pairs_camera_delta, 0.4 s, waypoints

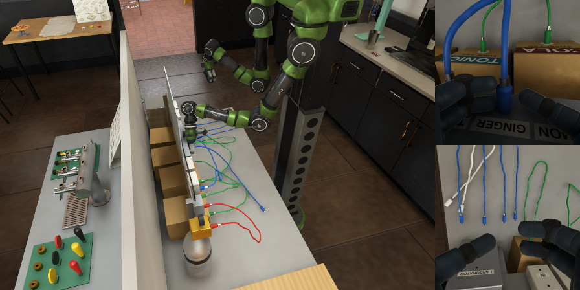R -49 -401 1783, 7 85 52, 43 45 -78, 22, tips 0 -20 129, 12 19 130, -12 19 131. L -141 22 1480, -8 66 75, 17 75 -64, 22, tips 0 20 129, 12 -19 131, -12 -19 131. Base. Camera 1229, -2 -75 -66

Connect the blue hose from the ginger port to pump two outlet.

R: position x=+1 y=+0 z=+0 rotation rx=+0.0 ry=-0.1 rz=+0.1 grip=+1 thumb thumb_x=+0 thumb_y=+0 thumb_z=+0 index index_x=+0 index_y=+1 index_z=+0 middle middle_x=+0 middle_y=+0 middle_z=+0 | L: position x=+1 y=+0 z=+0 rotation rx=+0.1 ry=+0.0 rz=+0.0 grip=+1 thumb thumb_x=+0 thumb_y=+1 thumb_z=+0 index index_x=+0 index_y=+0 index_z=+0 middle middle_x=+0 middle_y=-1 middle_z=+0
